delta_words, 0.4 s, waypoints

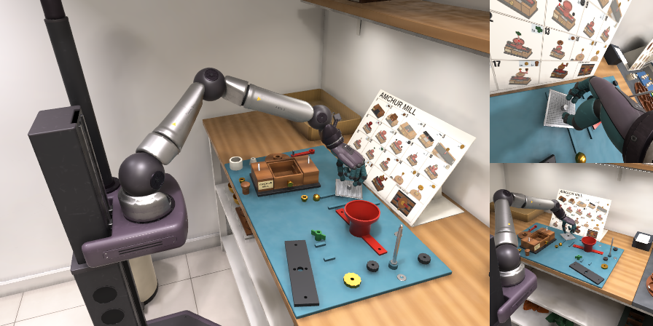R 307 689 1023, -2 100 2, 87 2 -50, 28, tips 15 25 124, 23 68 126, 6 68 125, -10 40 66, -21 39 60. Base. Camera 748, -3 51 86, 100 5 0

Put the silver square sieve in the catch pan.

R down 12 near 1 tipaway 5 tipleft 3 open 1t500500501i500500500m500500500r500500500l500500500 B500500500
